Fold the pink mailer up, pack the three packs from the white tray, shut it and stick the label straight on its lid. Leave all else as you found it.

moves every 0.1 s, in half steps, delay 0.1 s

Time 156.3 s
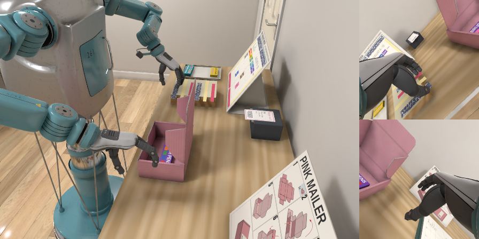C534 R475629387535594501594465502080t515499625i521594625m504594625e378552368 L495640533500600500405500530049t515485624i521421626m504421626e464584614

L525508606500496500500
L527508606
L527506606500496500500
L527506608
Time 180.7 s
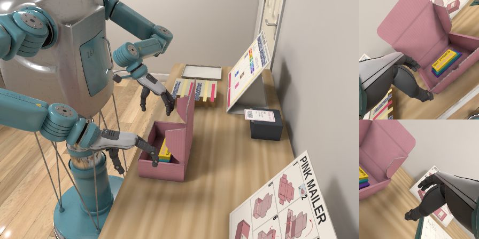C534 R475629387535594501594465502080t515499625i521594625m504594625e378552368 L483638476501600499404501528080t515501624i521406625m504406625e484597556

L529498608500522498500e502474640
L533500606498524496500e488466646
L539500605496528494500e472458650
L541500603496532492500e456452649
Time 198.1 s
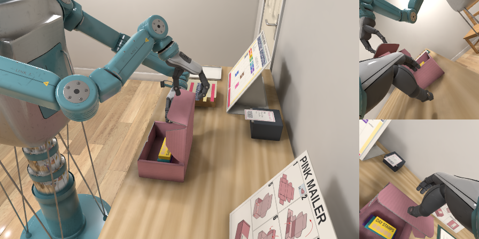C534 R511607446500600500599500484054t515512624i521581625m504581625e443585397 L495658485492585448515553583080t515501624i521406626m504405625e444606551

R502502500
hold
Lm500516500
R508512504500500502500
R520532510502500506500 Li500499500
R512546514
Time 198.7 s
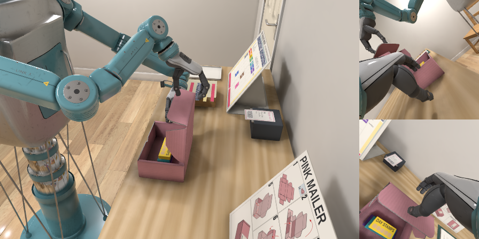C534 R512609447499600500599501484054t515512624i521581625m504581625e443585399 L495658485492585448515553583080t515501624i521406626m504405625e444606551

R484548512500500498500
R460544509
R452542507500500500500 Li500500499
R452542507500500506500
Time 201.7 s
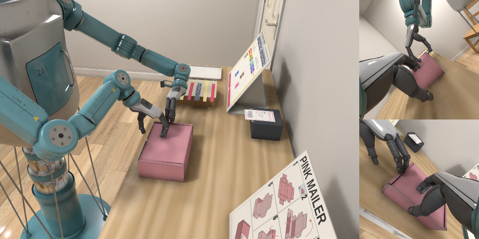C534 R479651455501600500599499483054t515512625i521581626m504581625e424614393 L495657485492585447515553583080t515501624i521407625m504406625e443608550

R504472498t500488500i500517499m500516500 L498496502t500487500i500513500m500501500e490506504
R504452500t500488500 L498482500t500487500i500513500m500500501
R500444500i500505499m500507499 L498468500t500488500i500500501m500499500
R496456488500488500500i500499500m500500499 L498466504502488500500t500489500i500494500
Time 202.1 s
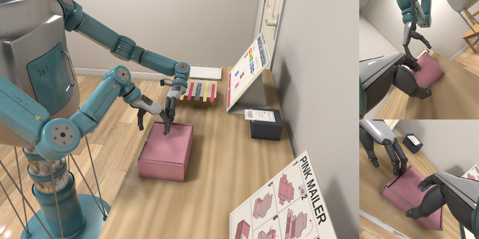C534 R480645455500600500599500483080t515501625i521597625m504596626e426612393 L495655485492586450514551585061t515488624i521419625m504406626e442608552

R490476468498474502500 L498472506500474500500t500490500i500492500
R487488456498466502500i500498500 L496476506500466500500t500491500
R485488452500464502500i500499500 L496476504498464498500t500499500i500504500m500503500
R485488452500462502500e481480420 L494478506498464498500t500503500i500500499m500501500
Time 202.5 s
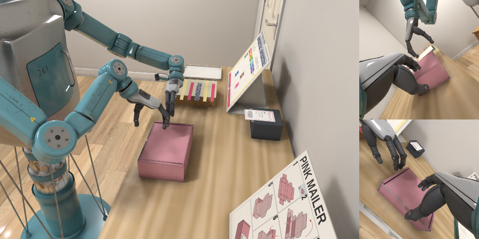C534 R478639448499600499600501502081t515499625i521594625m504594625e424609381 L495649486501587450498550587054t515477624i521411625m504406625e433608563

R485488452500462502500e479474422 L496478508498462500500t500499500i500505500m500506500
R483490452500462502500e475474428 L496478506498462500500t500498500i500509500m500510500
R483490452500462502500e473476432 L496478506498462500500t500498500i500513500m500512500
R485488452500462502500e473472436 L494478504498464500500t500498500i500512500m500512500
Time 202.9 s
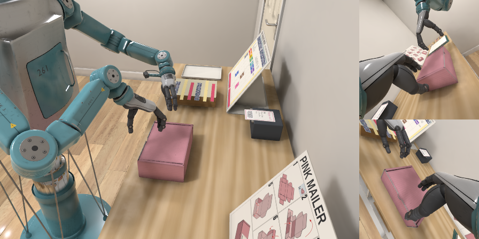C534 R474637438499600499595502530081t515499625i521594625m504594625e419604365 L494644487515586452475551583046t515477624i521418625m504414625e425605573

R485488454500464502500e471470440 L496478506498464498500t500498500i500511500m500512500
R485490456500466500500e471470446 L496480506500464498500i500505500m500512500
R487492460500468502500 L494480500498470500500i500504500m500505500
R488492462500470502500 L494478496496472500500i500502500m500505500
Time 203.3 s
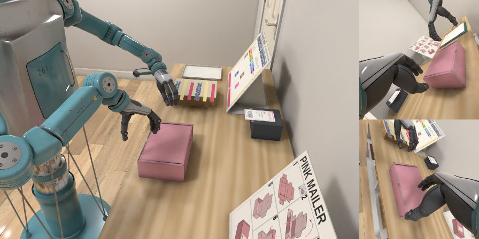C534 R471634428499600498584502554081t515499625i521594625m504594625e413598353 L494640489528586457455551573032t515475624i521430625m504428625e422599580

R487490458500468502500 L498480500498468500500t500491498i500507499m500502499
R485488454500464502500 L504480506498464498500t500499500i500501500m500503500
R485488452500464502500 L510480508498462498500t500494499i500504499m500502499
R485490454500464502500 L516482506498460496500t500504501i500497501m500501501
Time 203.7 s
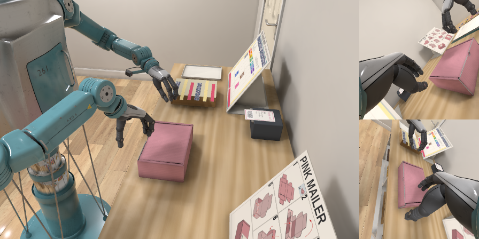C534 R468632419498600498568503573081t515499625i521594625m504594625e408592345 L494635489538585463440553560024t515471624i521434625m504431625e412612573

R485490456498466502500 L524484506498460496500
R486490462498470500500 L536488506498462494500
R494494478500482500500 L558494505496464490500i500499500
L578502503496468486500
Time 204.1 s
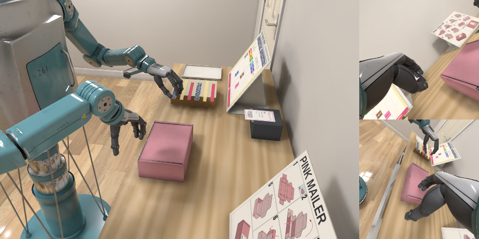C534 R465630411499600497550503586081t515499625i521594625m504594625e404587341 L500631491550582473428557540027t515474624i521432626m504432626e406626557

L594508501496472484500
L604510501494474482500
L606512501494476482500m500500499
L604512501494476482500
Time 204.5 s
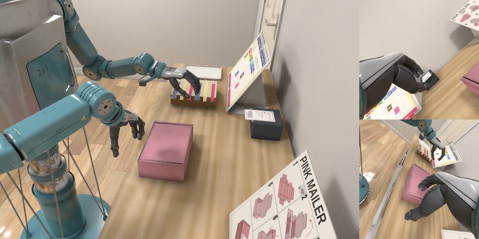C534 R465630411499600497549503587081t515499625i521594625m504594625e404588341 L521633492563575481428566522028t515474625i521432626m504432626e413631539

L596510499496478484500
L578510497496484486500
L546506497498490490500
L516502498500496496500
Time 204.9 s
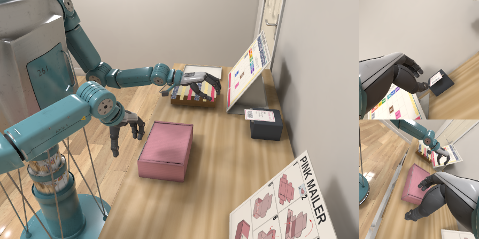C534 R465630410498600497549504587081t515499625i521594625m504594625e404588341 L539635493573567488433574510028t515474625i521432626m504432625e420630523

R498500500
hold
hold
hold
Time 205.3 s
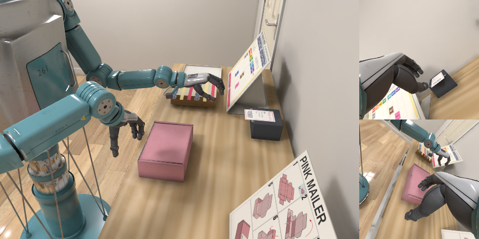C534 R465630410498600497549504587081t515499625i521594625m504594625e404588341 L540635493573567489434574510028t515474625i521432626m504432625e420630522

hold
R498498500
hold
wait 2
B506501500
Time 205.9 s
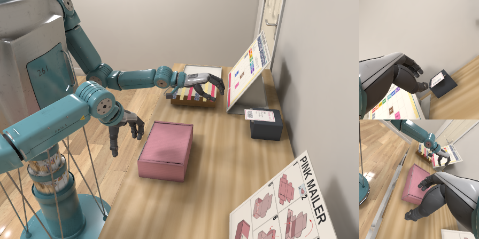C534 R464629410498600497549504587081t515499625i521594625m504594625e404587341 L540635493573567489434574510028t515474625i521432626m504432625e420630522

B519501500
B534500500
B545500500
B547500500
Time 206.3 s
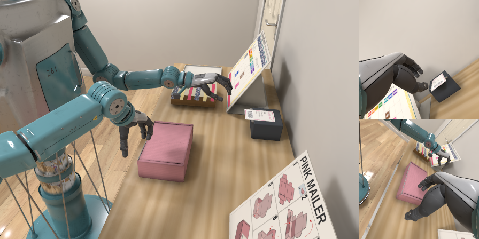C534 R477629409499600497549503587081t515499625i521594625m504594625e417587339 L553635491573567489434574510028t515474625i521432626m504432625e433630520

B541500500
B527500500
B511500500
hold
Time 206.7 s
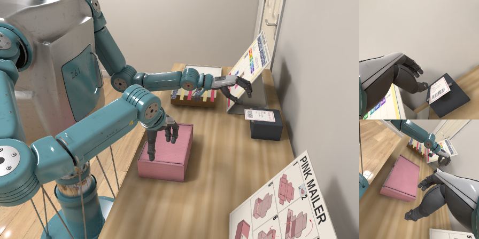C534 R491630406498600497549504587081t515499625i521594625m504594625e429587337 L566635489573567489434574510028t515474625i521432626m504432625e446630518

hold
hold
hold
hold
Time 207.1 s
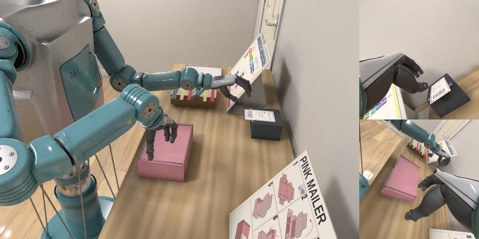C534 R490630407498600497549504587081t515499625i521594625m504594625e429587337 L565635489573567489434574510028t515474625i521432626m504432625e445630519

hold
L496526504498500486500
L492556508496500472500
L488576508494500466500
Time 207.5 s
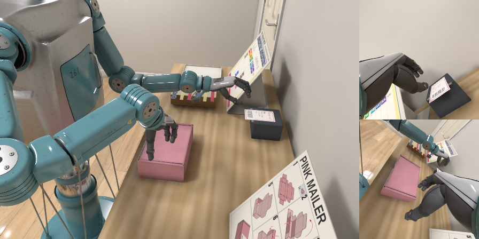C534 R490630407498600497549504587081t515499625i521594625m504594625e429587337 L565640490580559488441580509028t515475625i521432626m504432625e442631514

L492576504494500466500e507494460
L510560498496500474500
L530536496498498484500
L540520487498500492500e574462499
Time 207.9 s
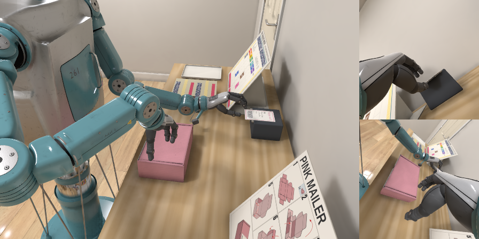C534 R490629407498600497549504587081t515499625i521594625m504594625e429587337 L567651490589543486458590506028t515475625i521432626m504432625e449627508

L538516486498500496500e574458505
L524510496500500498500
L508504498
hold
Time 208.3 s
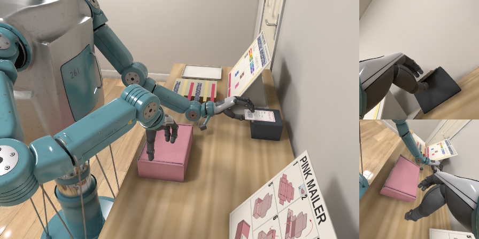C534 R490630407498600497549504587081t515499625i521594625m504594625e429587337 L572653488591540486460592506028t515475625i521432626m504432625e459621509

hold
hold
hold
Lt500497500i500503500m500502500
Lt500494500i500506500m500504500
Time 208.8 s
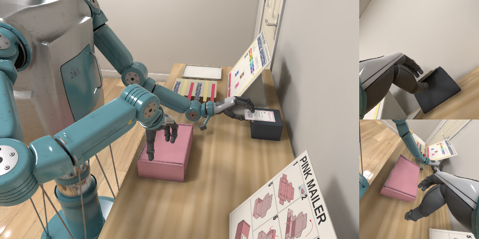C534 R490629407498600497549504587081t515499625i521594625m504594625e429587337 L572653488590541486460591506027t515474625i521432626m504432625e459622509

Lm500504500
Lt500495500i500506500m500504500
Lt500495500i500506500m500504500
Lt500495500i500506500m500504500
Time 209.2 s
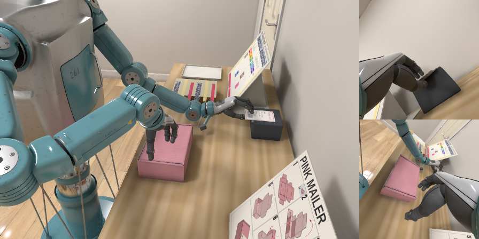C534 R490629407498600497549504587081t515499625i521594625m504594625e429587337 L572653488590541486460591506015t516468625i521439626m504437625e459622509

Lt500495500i500506500m500504501
Lt500495500i500506500m500504501
Lt499495500i500506500m500505500
Lt499495500i500505500m500506500
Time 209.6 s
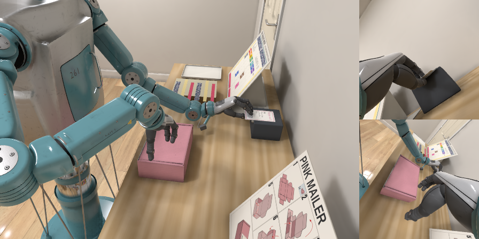C534 R490629407498600497549504587081t515499625i521594625m504594625e429587337 L572653488590541486460591506003t516462625i521446626m504442626e459622509

Lt500495499i500502499m500506499
Lt500499500m500506500
Lt500494498i499508498m500501499
Lt501489496i499511496m500502498
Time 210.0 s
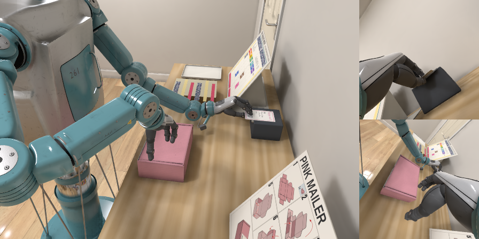C534 R489629407499600497549504587081t515499625i521594625m504594625e429587337 L572653488590540486460592506000t515461625i521446626m504446626e459622509

Lt501484494i499513496m500503497
Lt501486495
hold
hold
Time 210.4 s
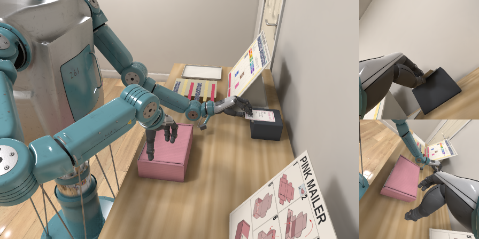C534 R489629407499600497549504587081t515499625i521594625m504594625e429587337 L572653488591540486460592506000t515459624i522448626m504447625e459622509

hold
hold
hold
Le504498508
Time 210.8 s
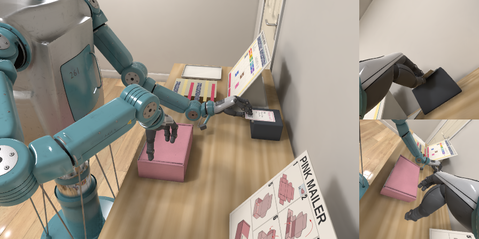C534 R489629407499600497549504587081t515499625i521594625m504594625e429587337 L572653488591540486460592506000t515459624i522448626m504447625e459622509

Le504498516
Le506500520
Le506500520
Le506498520
